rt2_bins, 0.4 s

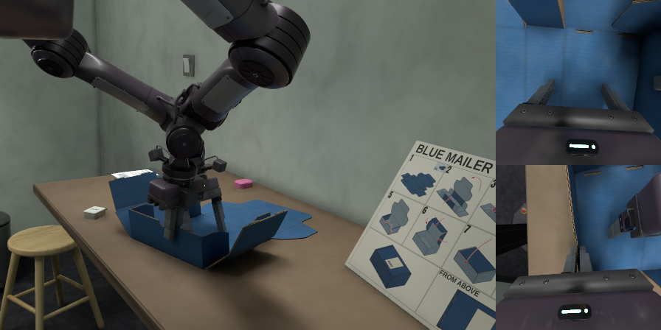R 381 -5 57, 0 16 -99, 100 -1 0, 6. L 508 20 17, 0 -35 -94, -100 -1 0, 91. Base. Camera -223 -714 427, 74 63 -23, 65 -76 4

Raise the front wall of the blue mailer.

0 129 128 127 128 127 129 254 130 129 131 128 128 128 42 128 128 128
